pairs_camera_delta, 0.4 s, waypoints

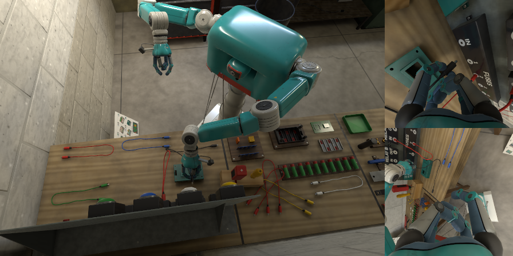R -133 -258 922, 4 90 44, 33 -43 84, 0, tips 0 22 80, 15 0 123, 0 -7 98, -15 0 123. L -6 218 883, -1 88 47, 37 44 -82, 0, tips 0 -22 80, 15 0 125, 0 8 97, -6 0 120. Base. Camera 1860, 1 -42 -91

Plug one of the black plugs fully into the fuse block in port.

R: position x=+0 y=+0 z=+0 thumb thumb_x=+0 thumb_y=+1 thumb_z=+5 index index_x=+0 index_y=+0 index_z=+0 middle middle_x=+0 middle_y=-10 middle_z=-11 ring ring_x=+0 ring_y=+0 ring_z=+0 | L: position x=+12 y=+51 z=+20 rotation rx=+0.9 ry=-1.8 rz=-0.5 thumb thumb_x=+0 thumb_y=-1 thumb_z=+5 index index_x=-14 index_y=+0 index_z=-7 middle middle_x=+0 middle_y=+9 middle_z=-10 ring ring_x=+14 ring_y=+0 ring_z=-10 | base forward=+0 left=+0 turn_left=+0.0
